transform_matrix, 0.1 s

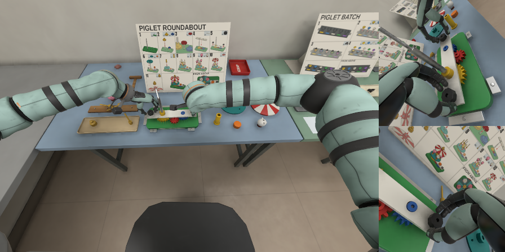R 550 -9 59, 0 0 -100, 100 -6 0, 31, tips 13 18 104, 20 61 105, 6 61 106. L 540 181 60, 0 0 -100, -46 89 0, 31, tips 12 -18 105, 20 -60 105, 5 -61 105. Base. Head 1 46. Camera 171 2 518, 54 1 -84, 2 -100 0
right matrix: 0.057 0.998 -0.002 0.550 0.998 -0.057 0.002 -0.009 0.002 -0.002 -1.000 0.059; gripper: 0.031; thumb: 0.013 0.018 0.104; index: 0.020 0.061 0.105; middle: 0.006 0.061 0.106
left matrix: -0.890 -0.456 0.000 0.540 -0.456 0.890 0.002 0.181 -0.001 0.002 -1.000 0.060; gripper: 0.031; thumb: 0.012 -0.018 0.105; index: 0.020 -0.060 0.105; middle: 0.005 -0.061 0.105
base: 0.000 0.000 0.000
head: 0.017 0.803

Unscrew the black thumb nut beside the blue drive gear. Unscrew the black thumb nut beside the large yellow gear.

right matrix: 0.055 0.998 -0.004 0.550 0.998 -0.055 -0.001 -0.009 -0.001 -0.004 -1.000 0.059; gripper: 0.028; thumb: 0.013 0.020 0.104; index: 0.020 0.059 0.105; middle: 0.006 0.058 0.106
left matrix: -0.889 -0.458 -0.003 0.541 -0.458 0.889 0.000 0.180 0.002 0.002 -1.000 0.059; gripper: 0.028; thumb: 0.012 -0.021 0.105
